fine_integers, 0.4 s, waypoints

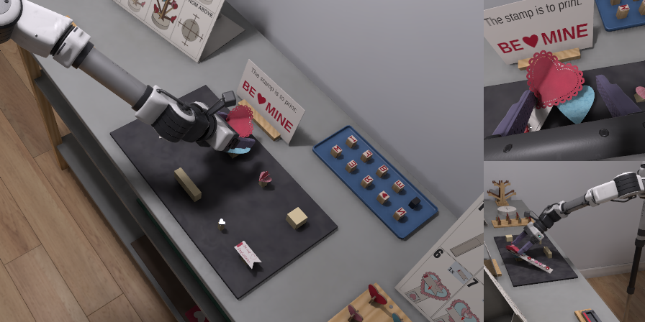R 880 -63 79, 74 -4 -67, -3 -100 3, 85. Base. Camera 330 -573 1040, 43 37 -82, 74 -66 9
88044,-6266,7883,28345,-161,12587,8517,0,0,0

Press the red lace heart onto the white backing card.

90207,1054,6886,28310,5758,11375,8517,-16,0,0
